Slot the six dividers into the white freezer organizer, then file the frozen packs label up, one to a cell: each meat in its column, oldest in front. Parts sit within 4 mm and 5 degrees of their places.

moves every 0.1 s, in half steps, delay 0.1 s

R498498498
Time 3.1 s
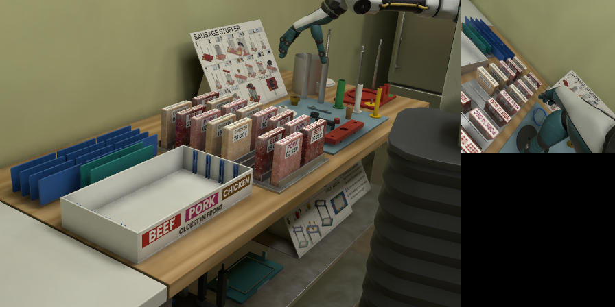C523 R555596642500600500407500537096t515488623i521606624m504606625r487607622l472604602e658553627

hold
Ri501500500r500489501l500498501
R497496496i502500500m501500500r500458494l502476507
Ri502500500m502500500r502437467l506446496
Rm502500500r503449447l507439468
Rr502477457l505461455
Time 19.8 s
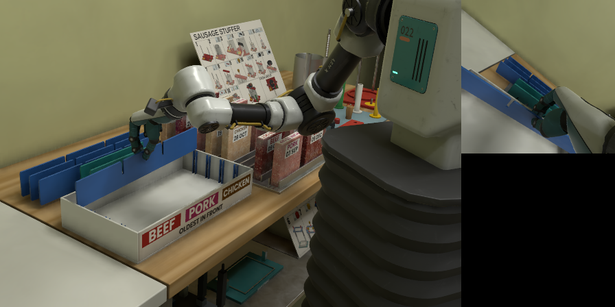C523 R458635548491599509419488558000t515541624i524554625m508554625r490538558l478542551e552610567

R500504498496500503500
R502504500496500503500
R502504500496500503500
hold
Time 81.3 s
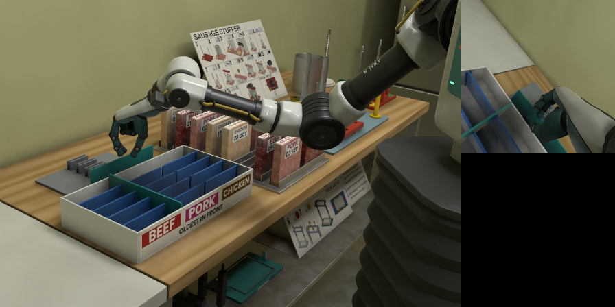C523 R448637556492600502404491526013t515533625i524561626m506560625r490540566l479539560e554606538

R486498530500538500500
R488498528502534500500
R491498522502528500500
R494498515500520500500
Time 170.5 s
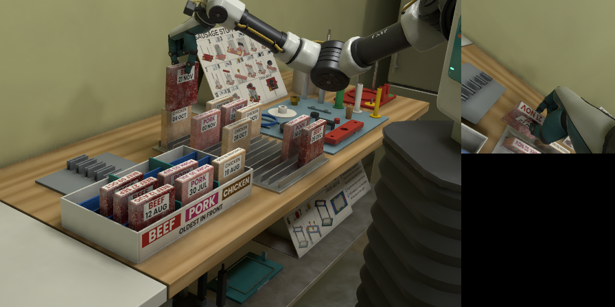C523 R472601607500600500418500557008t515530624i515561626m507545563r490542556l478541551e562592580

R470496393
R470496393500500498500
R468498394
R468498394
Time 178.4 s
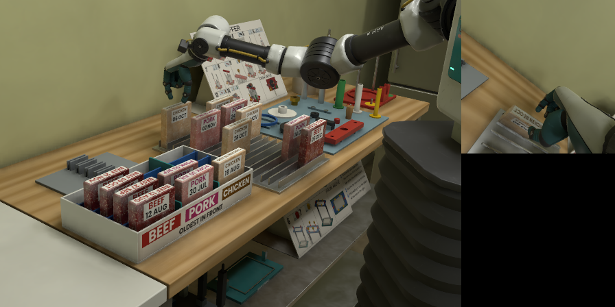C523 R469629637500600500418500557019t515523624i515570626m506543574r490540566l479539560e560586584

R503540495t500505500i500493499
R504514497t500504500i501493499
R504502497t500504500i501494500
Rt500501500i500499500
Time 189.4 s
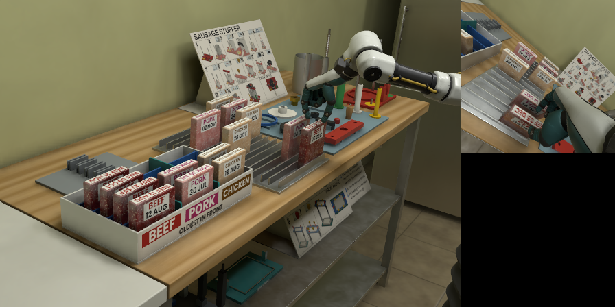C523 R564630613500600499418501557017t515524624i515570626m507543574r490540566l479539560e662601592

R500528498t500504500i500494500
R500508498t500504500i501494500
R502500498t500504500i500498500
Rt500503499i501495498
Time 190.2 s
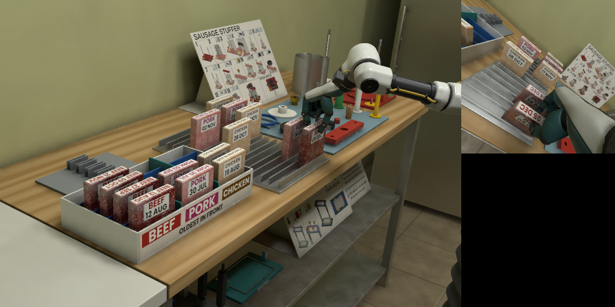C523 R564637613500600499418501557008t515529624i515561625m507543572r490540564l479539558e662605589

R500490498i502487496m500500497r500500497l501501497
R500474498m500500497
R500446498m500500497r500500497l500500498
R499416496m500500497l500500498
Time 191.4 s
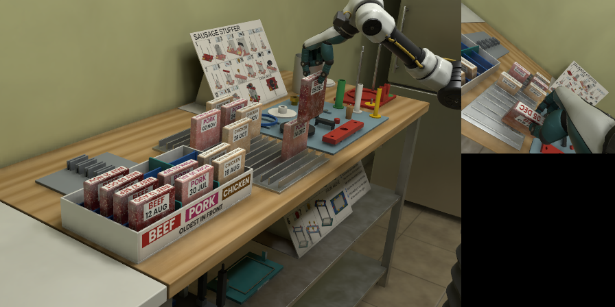C523 R557601607500600499418501557008t515529624i515561625m507544563r490541557l478541551e646597593

R430498424r500502499
R425500418500500498500
R424498414
R425496416
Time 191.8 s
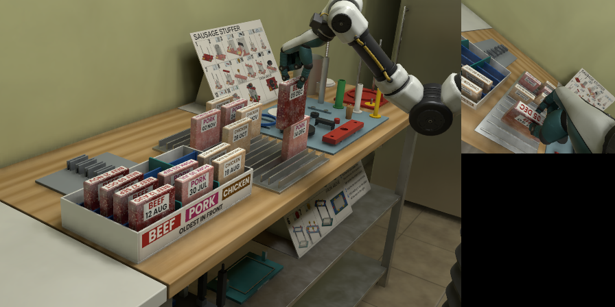C523 R540601590501600498418502557008t515529624i515561625m507545563r490543556l478541551e617605560

R423498417
R423498417
R422498415500500500500
R423496417
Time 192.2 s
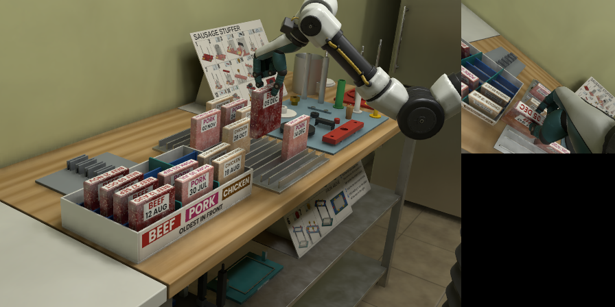C523 R525602575502600499418502557008t515529624i515561625m507545563r490543556l478541551e607601545

R423496417
R425498416500500500500
R425498418
R432496425
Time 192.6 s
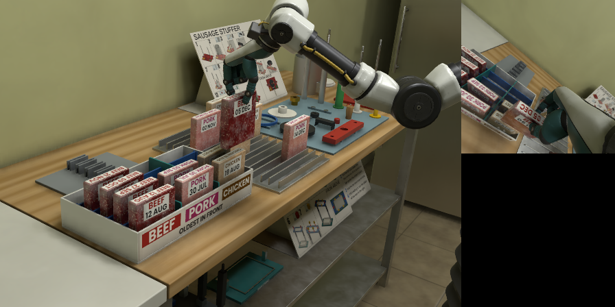C523 R506603555503600498418503557008t516529624i515561625m507545563r490543556l478541551e596587528

R442496436
R459496454
R475496471
R490494485
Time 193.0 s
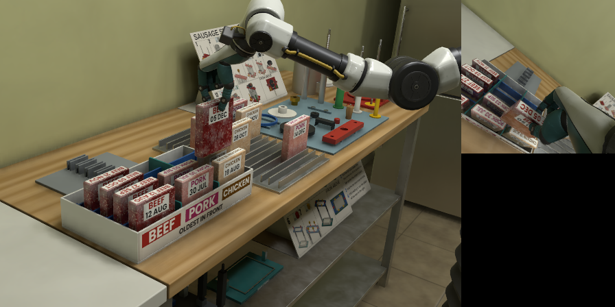C523 R496603545503600499418503557008t516529624i515561625m507545563r490543556l478541551e591577523

hold
hold
hold
hold
B502501500
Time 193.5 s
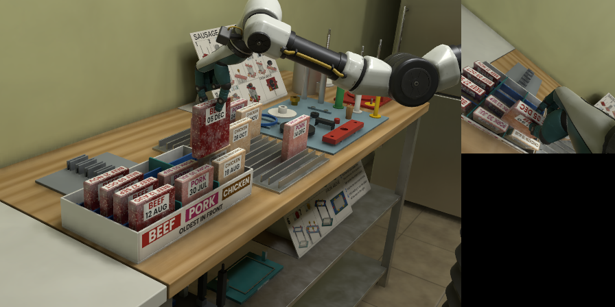C523 R495603545502600498418503557008t516529624i515561625m507545563r490543556l478541551e591577523

B508504500
B515507500
B522509500
B527512500
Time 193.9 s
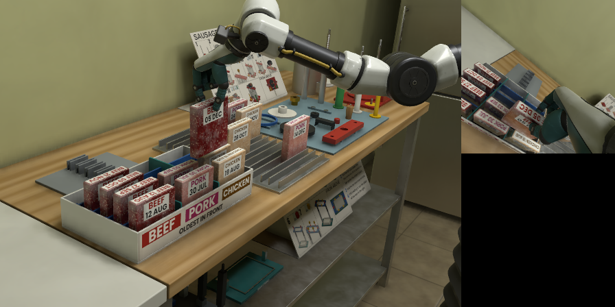C523 R492602544502600498418503557008t516529624i515561625m507545563r490543556l478541551e585577521

B533514499
B537516499
B540517500
B542519500
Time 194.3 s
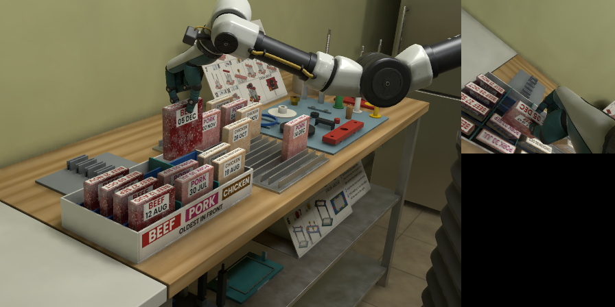C523 R475603539502600498418503557008t516529624i515561625m507545563r490543556l478541551e569577516

R504494497 B544519499
B544519499
B543519500
B541518500
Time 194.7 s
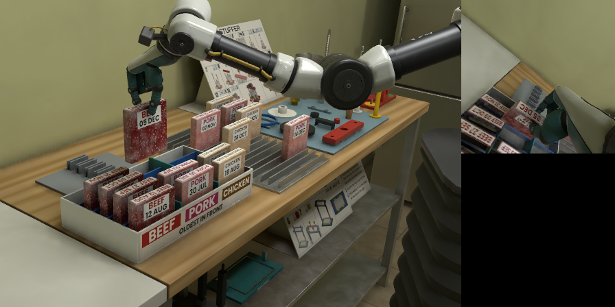C523 R456603532502600498418503557008t516529624i515561625m507545563r490543556l478541551e549577510

B538517500
B534515500
B529512500
B524510499
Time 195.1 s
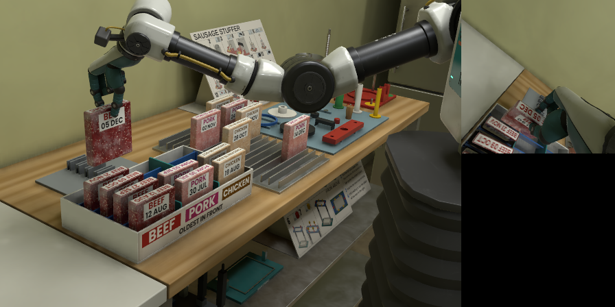C523 R440603527502600498418503557008t516529624i515561625m507545563r490543556l478541551e534577505

B517508499
B511505500
hold
hold
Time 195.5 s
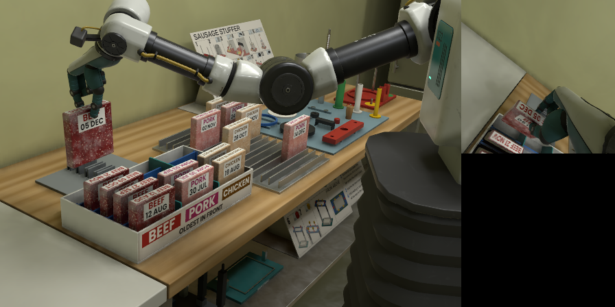C523 R433603525502600498418503558008t516529624i515561625m507545563r490543556l478541551e529578503

hold
hold
hold
hold
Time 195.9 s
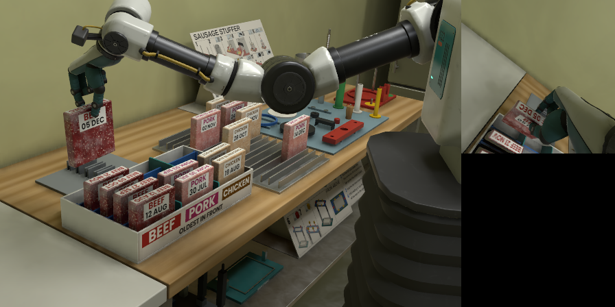C523 R434603525502600498418503558008t516529624i515561625m507545563r490543556l478541551e529577503

hold
hold
hold
hold
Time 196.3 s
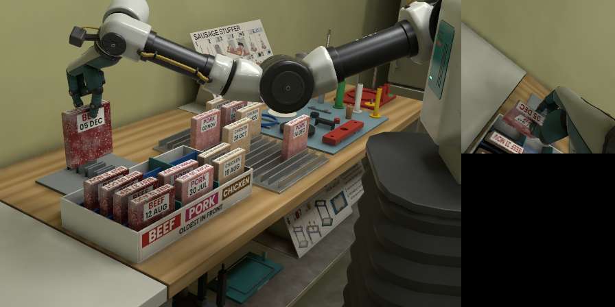C523 R433603525502600498418503557008t516529624i515561625m507545563r490543556l478541551e529577503

R504498499
R507510503
R511530506500498500500
R511562504
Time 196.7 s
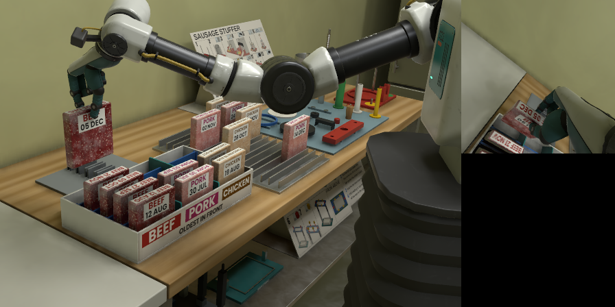C523 R434605526502600498418503557008t516529624i515561625m507545563r490543556l478541551e530579503

R506588501
R504604497
R502602498
R502584498
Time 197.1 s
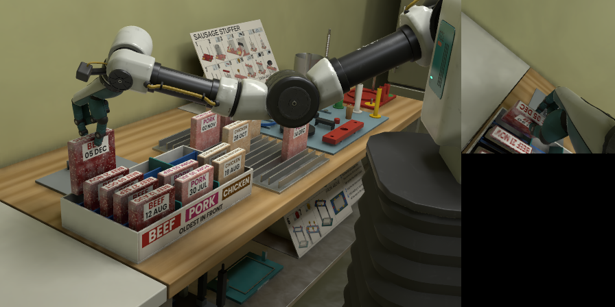C523 R435622526503600498418503557008t516529624i515561626m507545563r490543556l478541551e532585504

R502560500
R504536499
R504520497
R504506497
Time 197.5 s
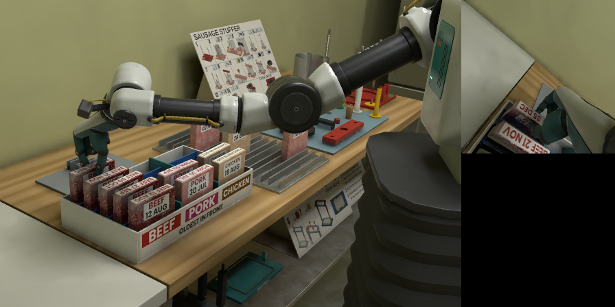C523 R434637526503600498418503557008t516529624i515561626m507545563r490543556l478541551e534587505

hold
hold
hold
R502504498t500510497i502490497
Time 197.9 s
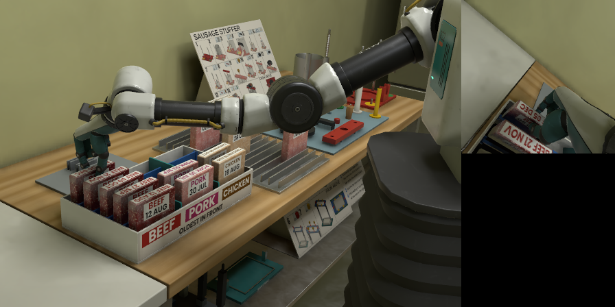C523 R435637526502600498418503557008t516530624i515561625m507545563r490543556l478541551e534587505

Rt500504499i501497499
Rt500499500i500501500
R506500497t500497500i499503500
R504484497t500495500i499505500
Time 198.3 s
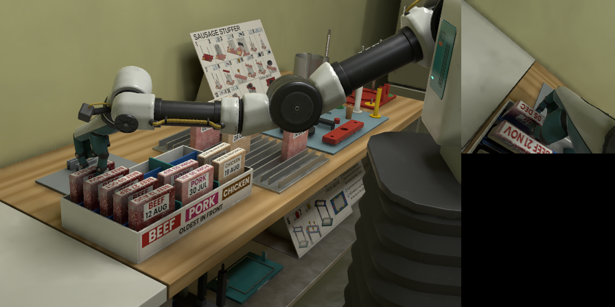C523 R435638526502600498418503557011t515528624i515563626m507545563r490543556l478541551e534587505

R502462498t500493500i499509500m500501503r500498504l500500503
R503442504t500494500i500506500m500499504l500499503
R510438513t500498500m499499508r500498507l501498506
R524454537t500501500m499499508r500500504l500499504
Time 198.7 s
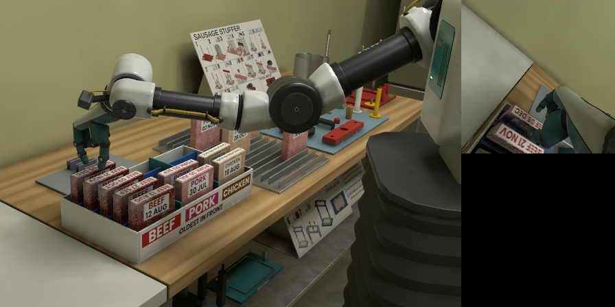C523 R435629528502600498418503557021t515521624i515571626m507544567r490541560l478540554e534587505

R537478559r500500504l500500503
R551492581m500500502l500500502
R559498592m500500502r500500502
R561498598r500500502
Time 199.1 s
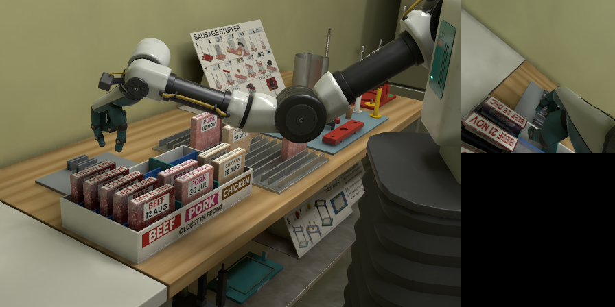C523 R445626544502600498418503557019t515523624i515571626m506543573r490541564l478540558e540596513

R561498598l500500501
R561498596502500502500r500499501
R563500596
R563498598
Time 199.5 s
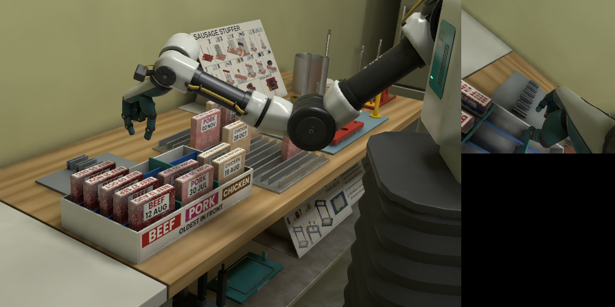C523 R458627564501600499418502557019t515523624i515571626m506543574r490540566l478540559e549604528

R561498598l501499501
R561498596
R561498596
R561498598
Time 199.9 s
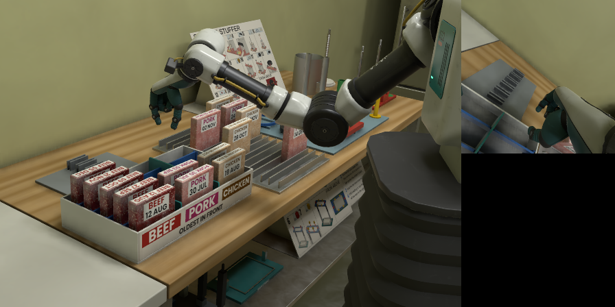C523 R471627585501600499418502557019t515523624i515571626m506543574r490540566l479539560e561606546

R561498598
R563498598500502502500
R561498596
R561498596
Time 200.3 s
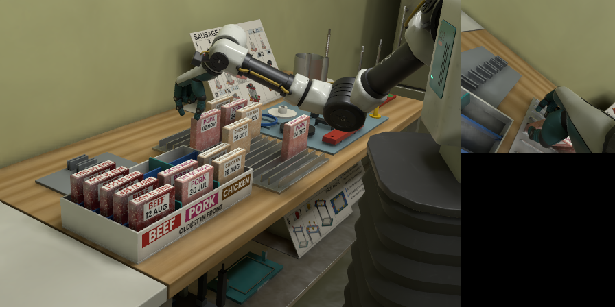C523 R482628604501600499418501557019t515523624i515571626m506543574r490540566l479539560e572603560

R561498596
R561498596
R563498598
R561498596502500502500
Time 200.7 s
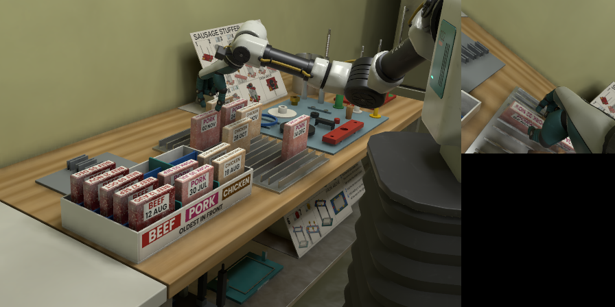C523 R496629627501600499418501557019t515523624i515571626m506543574r490540566l479539560e588591578

R561498594
R556498587
R548496574
R534498549
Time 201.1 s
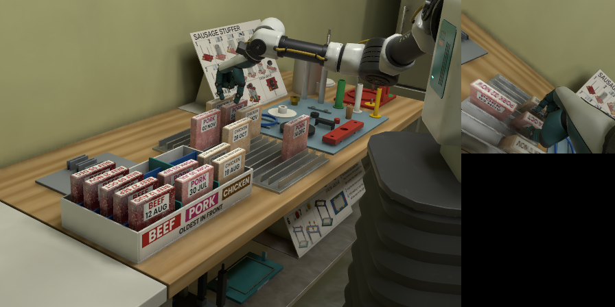C523 R508629646500600499418500557019t515523624i515571626m506543574r490540566l479539560e594582585

R521496529
R510496511
hold
hold
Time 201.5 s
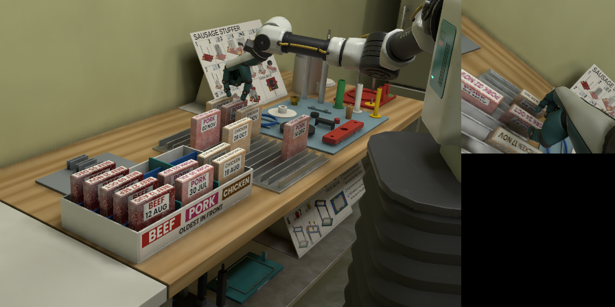C523 R511629650500600500418500557019t515523624i515571626m506543574r490540566l479539560e594580586

hold
hold
R499498496
hold
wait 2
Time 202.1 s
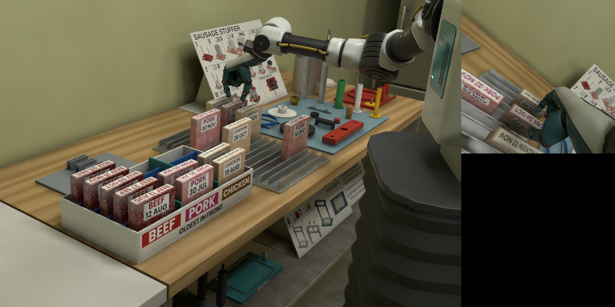C523 R510629650500600500418500557019t515523624i515571626m506543574r490540566l479539560e594581586

R499524496t500504501i500494500
R499548496
R499542494t500504500i500494500
R499516496t499506500i500494500
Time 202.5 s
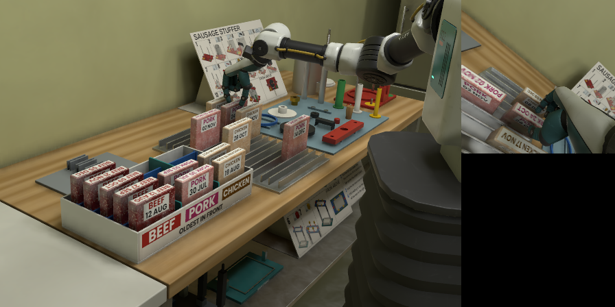C523 R510635650500600500418500557015t515525625i515567626m506543574r490540566l479539560e592583584

Rt500506500i501494500
R504498497t500505500i501493500
Rt501503499i501495499
Rt501509497i501490496m500500498r500500498l500501498
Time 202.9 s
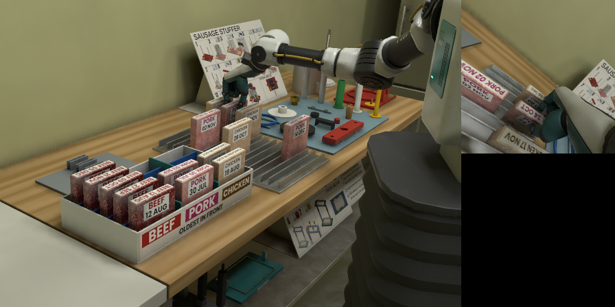C523 R510637650500600500418500557009t515529625i516563627m506543574r490540566l479539560e591585583

Rt501514495i502485494m500500497r500500497l501500497
Rt501516495m500500497l501500497
R501494496i502485495m500500497r500500497l501500497
R501480496m500500497r500500497
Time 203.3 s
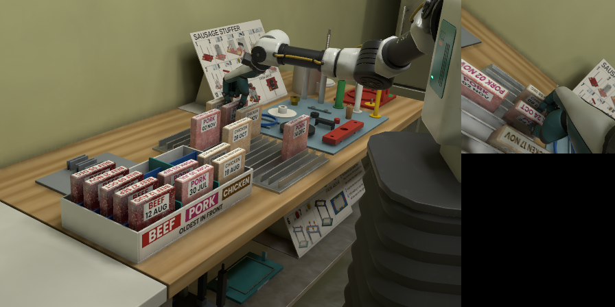C523 R510637650500600500418500557008t515530624i515561625m506544571r490540563l479539556e591585583

R502462498m500500497r500500497l500500498
R502430498m500500497r500500497l500500498
R501404496
R501386496m500500497r500501497l500501498
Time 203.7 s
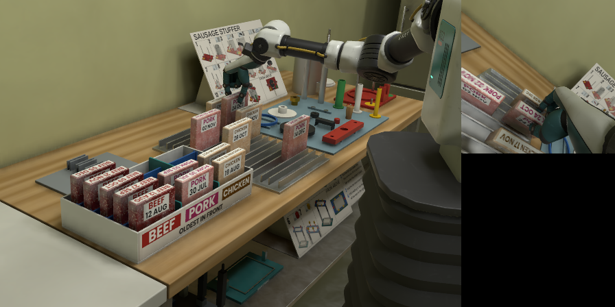C523 R510626650500600500418500557008t515530624i515561625m506544568r491540559l479539554e594579587

R501386494
R497396490m500500497l500501498
R485412482m500500497r499501499
R464440463
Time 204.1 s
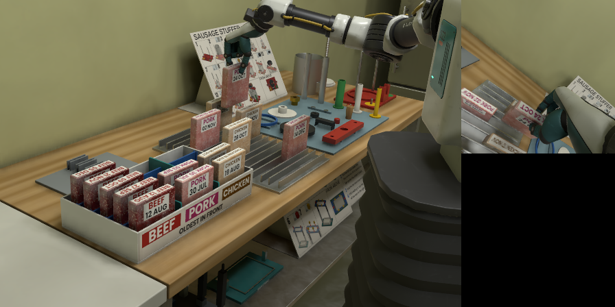C523 R508605649500600500418500557008t515530624i515561625m506544564r490541557l479540552e595570590

R443466446
R429486430m500501499r500501499l500501499
R420494425500500498500
R417496422
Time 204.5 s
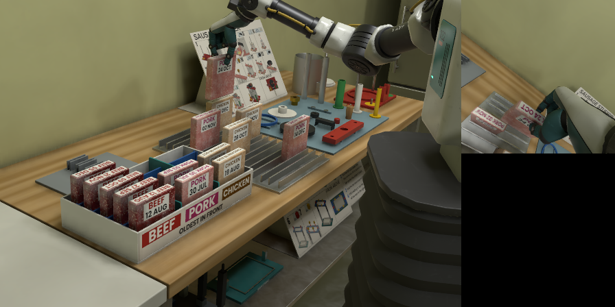C523 R494601636500600500418501557008t515530624i515561625m506545563r490542556l478541551e579580582

R419496421
R425498420500500500500
R429496416
R436496411500500500500
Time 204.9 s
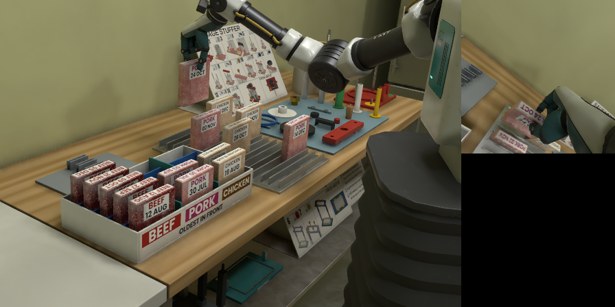C523 R477602620501600499418501557008t515530624i515561625m506545562r490542556l478542551e560585569

R443496403
R454496398500500498500
R466496394
R477496390
